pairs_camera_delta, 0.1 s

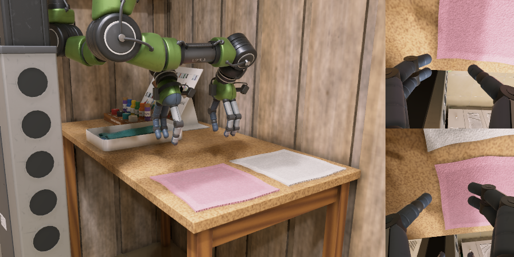R 88 1 1074, 0 98 21, 51 18 -84, 55, tips 0 -36 145, 12 35 147, -12 35 147. L -66 20 983, -2 97 23, 52 21 -83, 55, tips 0 37 145, 12 -35 146, -12 -35 146. Base. Camera 1167, 1 -97 -22

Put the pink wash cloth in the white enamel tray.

R: position x=+0 y=+12 z=+2 grip=-13 thumb thumb_x=+0 thumb_y=+10 thumb_z=-2 index index_x=+0 index_y=-8 index_z=-1 middle middle_x=+0 middle_y=-8 middle_z=-1 | L: position x=+0 y=+12 z=+2 grip=-12 thumb thumb_x=+0 thumb_y=-10 thumb_z=-1 index index_x=+0 index_y=+7 index_z=-1 middle middle_x=+0 middle_y=+7 middle_z=-1 | base forward=+0 left=+0 turn_left=+0.0
